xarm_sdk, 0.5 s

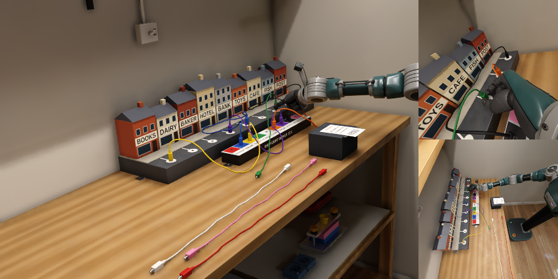R 786 -340 72, 85 22 -48, 21 -97 -7, 0, tips 16 37 124, 17 58 126, 7 45 62, -10 43 56, -22 42 51. Base. Camera -161 1148 550, 62 -71 -32, -77 -64 -8
arm.set_servo_cartesian([786.3, -339.6, 72.3, -172.1, -60.8, 5.5])
arm.set_gripper_position(0)
arm.move_thumb(15.9, 37.4, 124.2)
arm.move_index(16.8, 57.7, 125.9)
arm.move_middle(6.7, 45.1, 62.1)
arm.move_ring(-10.3, 42.9, 55.6)
arm.move_little(-21.9, 41.7, 50.9)
base.move(0.0, 0.0, 0.0)

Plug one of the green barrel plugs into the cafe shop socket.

arm.set_servo_cartesian([785.7, -336.4, 57.9, -172.0, -61.4, 5.4])
arm.move_thumb(19.1, 67.3, 110.2)
arm.move_index(21.9, 25.7, 109.1)
arm.move_middle(6.7, 44.9, 62.5)
arm.move_ring(-10.5, 43.2, 55.4)
arm.move_little(-21.3, 41.2, 51.6)
base.move(0.0, -0.1, 0.0)
